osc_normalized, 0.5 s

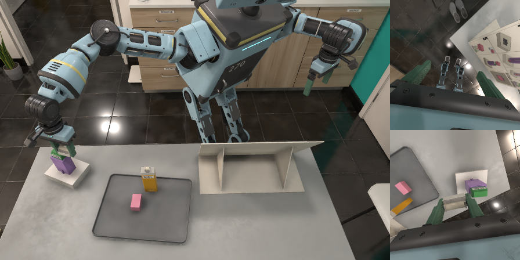R 47 -819 208, -1 -1 -100, -81 -59 1, 48. L 430 53 319, 0 0 -100, 0 -100 0, 110. Base. Camera 806 -842 989, -53 42 -74, 62 79 1

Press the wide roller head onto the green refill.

[-0.406, -0.129, -0.060, 0.004, 0.005, -0.140, 0.30, 0.000, 0.000, 0.000, 0.000, 0.000, 0.000, -1.00, 0.000, 0.000, 0.000]
